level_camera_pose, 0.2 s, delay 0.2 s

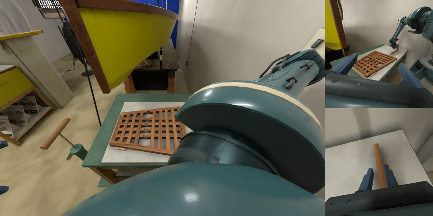R 351 502 339, 76 65 0, 1 0 -100, 30. L -391 278 91, 78 7 62, 60 21 -77, 110. Base. Head -53 43. Camera 573, 0 69 73, 100 0 0
R588625335576565500501500400030 L402570273578507562560521423110 B500500500 E500500

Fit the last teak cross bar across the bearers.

R588632335576565500501500400030
